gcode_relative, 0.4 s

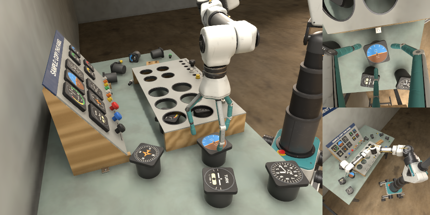R 703 -194 895, 1 1 -100, -21 98 0, 105, tips 0 -59 199, 51 29 199, -51 29 200. Base. Camera 1281 51 1392, -68 -51 -53, -56 83 -8

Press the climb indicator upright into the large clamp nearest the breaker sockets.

G91 G1 X-25.4 Y-45.6 Z21.1 A4.8 B-6.9 C-15.9 S114.5
M100 (thumb) 0.0 -4.8 0.0
M100 (index) 4.6 2.4 0.1
M100 (middle) -4.4 2.5 0.1
